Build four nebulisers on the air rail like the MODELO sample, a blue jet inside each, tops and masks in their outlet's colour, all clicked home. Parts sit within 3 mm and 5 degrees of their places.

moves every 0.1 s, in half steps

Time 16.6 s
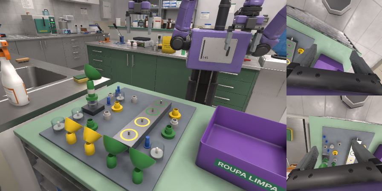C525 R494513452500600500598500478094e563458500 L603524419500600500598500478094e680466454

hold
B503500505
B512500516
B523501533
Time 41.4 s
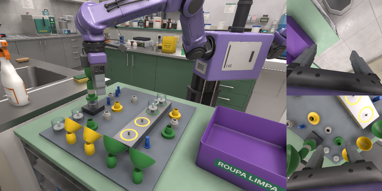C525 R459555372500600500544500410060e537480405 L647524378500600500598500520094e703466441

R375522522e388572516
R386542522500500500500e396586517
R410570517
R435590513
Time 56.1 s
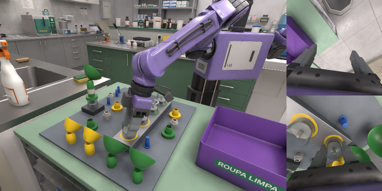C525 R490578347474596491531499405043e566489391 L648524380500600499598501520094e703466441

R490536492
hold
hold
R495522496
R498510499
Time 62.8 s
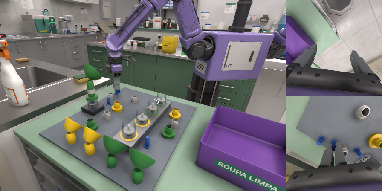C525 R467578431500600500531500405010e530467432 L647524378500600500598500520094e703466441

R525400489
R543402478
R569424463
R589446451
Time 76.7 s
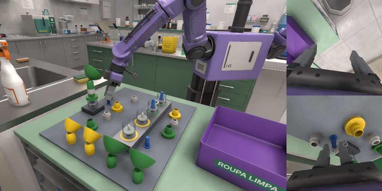C525 R459581409466593489531500405028e541474409 L647524378500600500598500520094e703466441

R502500501500500500472
hold
hold
hold
R500496500
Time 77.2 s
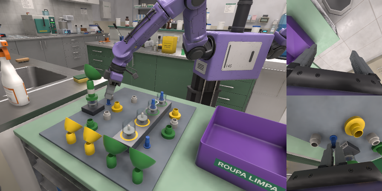C525 R460581409466593489531500405011e541474409 L647524379500600500598500520094e703466441

R500478500e518500491
R501452498
R504422495
R512400489
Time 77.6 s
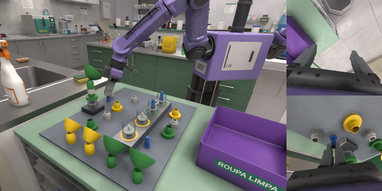C525 R460575409466593489531500405011e546474408 L647524378500600500598500520094e703466441

R528396471
R546404450
R566432427e605504480
R582458409
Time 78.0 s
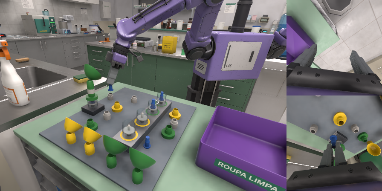C525 R466559402466593489531500405011e560471407 L647524379500600500598500520094e703466441

R592482397
R598494393
R598500393e597532487
R598502393e592536490
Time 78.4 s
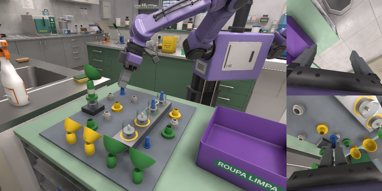C525 R482557385465593489531500405011e578475403 L647524378500600500598500520094e703466441

R598502393e584538494
R594508398e573534496
R572522422e548528495
R546536448e521516494
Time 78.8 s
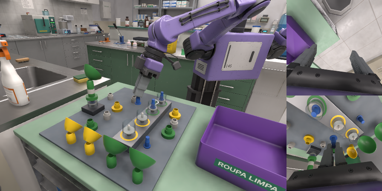C525 R497558368465593489531500405011e591481402 L647524378500600500598500520094e703466441

R523534476e503506497
R508520490e498500499
Re497498501
hold
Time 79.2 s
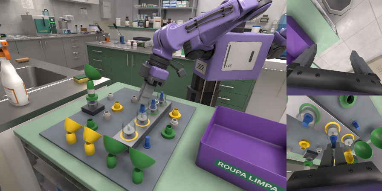C525 R500562365466593489531500405011e591482402 L647524378500600500598500520094e703466441

hold
hold
R500506500502500501500
R500512500503500499500
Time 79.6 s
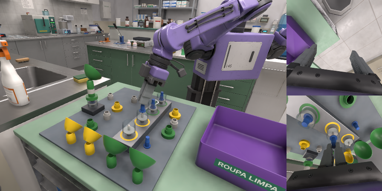C525 R500562365466593489531500405011e591482402 L647524378500600500598500520094e703466441

R500518500
R500518500
R500522500
R500526500
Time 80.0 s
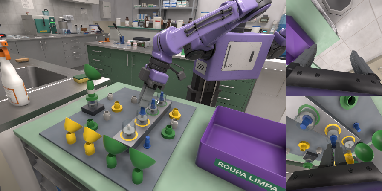C525 R500565365467594490531501405011e590483401 L647524378500600500598500520094e703466441

R500526500
R500522500
R500514500
hold
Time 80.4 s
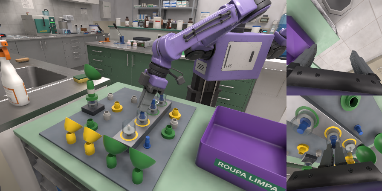C525 R500569365467594490531501405011e589484400 L647524378500600500598500520094e703466441

hold
hold
hold
R500502500500500500514
hold
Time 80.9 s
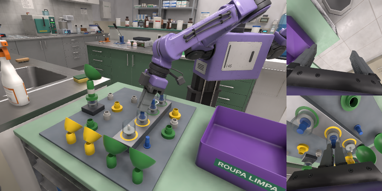C525 R500569365466594490531501405011e589484400 L647524379500600500598500520094e703466441

hold
hold
R504488501501502498500
R506470502
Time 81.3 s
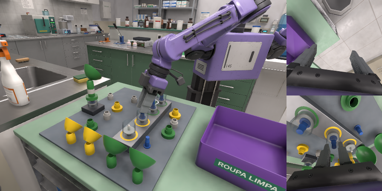C525 R500569365466594490531501405025e590484400 L647524378500600500598500520094e703466441

R511456493502510494503
R513452481501520490500
R512462470503530484500
R510478463504536482500
